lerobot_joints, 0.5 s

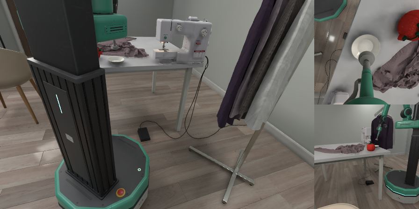R joints -34 8 41 115 -29 0 74, 364 207 846, 24 16 -96, 16 97 20, 40. Torso joints 725. Camera -415 -547 1119, 74 40 -54, 51 -86 7
{"j1.pos": -34.1, "j2.pos": 7.9, "j3.pos": 40.6, "j4.pos": 114.8, "j5.pos": -29.3, "j6.pos": -0.2, "j7.pos": 74.1, "grip.pos": 100, "t1.pos": 725.0}

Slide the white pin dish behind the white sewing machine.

{"j1.pos": -34.0, "j2.pos": 8.1, "j3.pos": 39.9, "j4.pos": 115.3, "j5.pos": -29.0, "j6.pos": -0.2, "j7.pos": 73.6, "grip.pos": 100, "t1.pos": 694.5}
